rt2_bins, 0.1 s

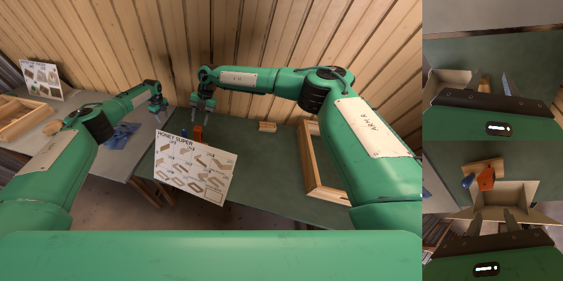R 639 56 1119, -22 23 -95, -26 -95 -17, 50. L 804 299 987, -1 1 -100, 87 -49 -1, 48. Base. Head 0 50. Camera 135 1 1577, 64 0 -77, 0 -100 0

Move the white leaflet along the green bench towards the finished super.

0 126 128 130 131 127 142 133 128 128 128 128 128 128 144 128 128 128 128 128
